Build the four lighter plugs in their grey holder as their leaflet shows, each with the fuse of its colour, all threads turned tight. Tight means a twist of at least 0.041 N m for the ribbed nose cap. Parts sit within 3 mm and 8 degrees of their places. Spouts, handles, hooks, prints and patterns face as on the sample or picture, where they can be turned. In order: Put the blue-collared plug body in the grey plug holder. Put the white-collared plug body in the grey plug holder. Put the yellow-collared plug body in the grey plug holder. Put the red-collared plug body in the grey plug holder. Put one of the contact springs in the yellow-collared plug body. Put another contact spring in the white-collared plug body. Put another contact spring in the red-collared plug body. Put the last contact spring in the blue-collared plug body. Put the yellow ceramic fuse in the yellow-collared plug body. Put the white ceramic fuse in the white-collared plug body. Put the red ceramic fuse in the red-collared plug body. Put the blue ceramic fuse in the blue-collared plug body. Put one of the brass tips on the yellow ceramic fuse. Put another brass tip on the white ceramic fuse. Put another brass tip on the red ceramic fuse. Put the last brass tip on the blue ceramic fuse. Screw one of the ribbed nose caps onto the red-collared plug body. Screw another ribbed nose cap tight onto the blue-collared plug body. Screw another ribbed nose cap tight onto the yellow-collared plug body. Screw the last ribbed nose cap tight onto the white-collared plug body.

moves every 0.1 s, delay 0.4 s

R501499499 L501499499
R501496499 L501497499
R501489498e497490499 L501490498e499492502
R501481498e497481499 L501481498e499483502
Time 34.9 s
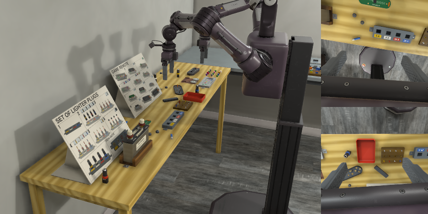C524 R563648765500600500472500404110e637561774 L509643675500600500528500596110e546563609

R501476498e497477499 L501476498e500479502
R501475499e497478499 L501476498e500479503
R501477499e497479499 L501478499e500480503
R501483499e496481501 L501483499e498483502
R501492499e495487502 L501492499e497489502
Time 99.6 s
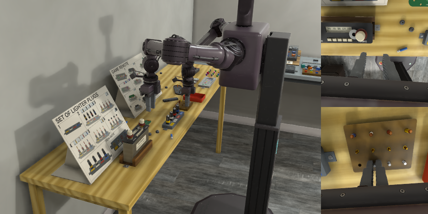C524 R539713744500600500536500593005e587601782 L488667625500600500543500590032e514580559

R500481497500501501500
R495472488
R489467477500500500500
R482473464
R477483454e455494480
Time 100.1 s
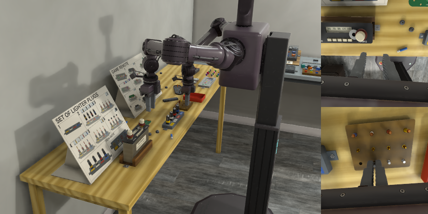C524 R539710744500600500536500593004e587600782 L488667625500600500543500590032e514580559

R475489450e451498474
R475491449e454500471
R477491450e458501469
R477491450e460501464
R478494453
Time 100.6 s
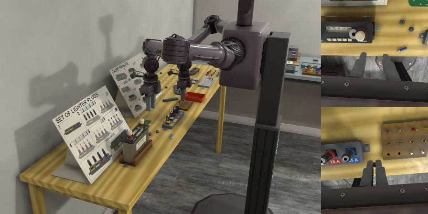C524 R530697726500600500536500593005e576595777 L488667625500600500543500590032e514580559

R480496459
R486502472
R493508485
R498506495
hold
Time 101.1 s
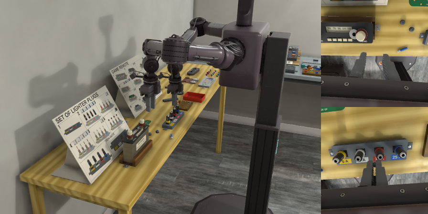C524 R517693698500600500536500593005e553596758 L488667625500600500543500590032e514580559

hold
hold
R501500500
R501502500
R502503501
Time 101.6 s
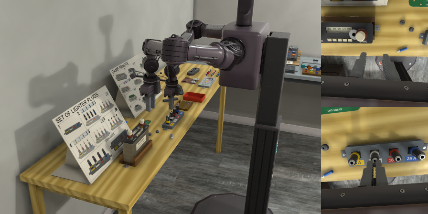C524 R514695692500600500536500593005e548598751 L488667625500600500543500590032e514580559

R502503501
R502504501
R501504501
R501504500
R501504500
